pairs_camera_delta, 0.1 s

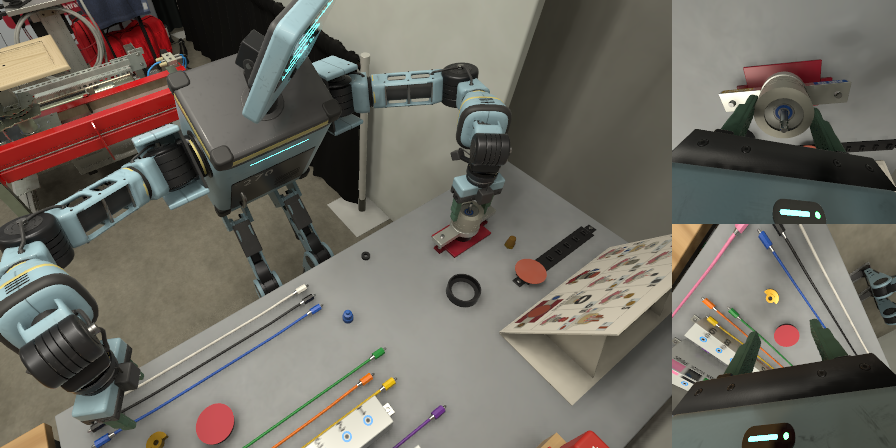R -349 299 683, 4 64 77, -15 -76 64, 70. L 343 -30 1036, 4 64 77, 96 -23 15, 71. Base. Camera 884, -4 -64 -77

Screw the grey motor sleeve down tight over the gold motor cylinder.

R: position x=+0 y=+0 z=+0 | L: position x=+0 y=+0 z=+0 rotation rx=+1.0 ry=+17.6 rz=+21.0 grip=-10 | base forward=+0 left=+0 turn_left=+0.0
